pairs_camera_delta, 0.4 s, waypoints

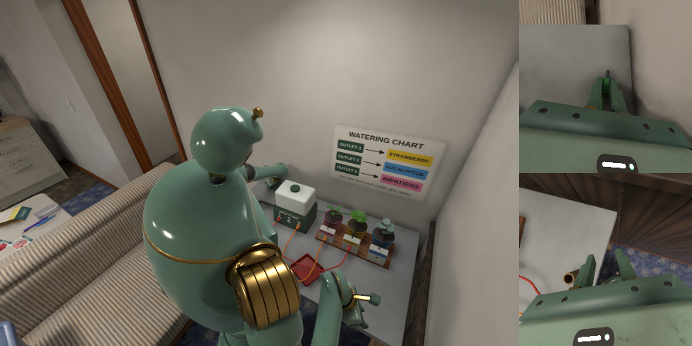R 330 464 747, 57 69 44, -9 59 -80, 38. L 68 89 1483, -25 50 83, 76 -43 49, 13. Base. Camera 954, -9 -81 -58

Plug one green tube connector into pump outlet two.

R: position x=+0 y=+0 z=+0 | L: position x=-6 y=-8 z=-6 rotation rx=+8.2 ry=+13.2 rz=+2.2 grip=-13 | base forward=+0 left=+0 turn_left=+0.0
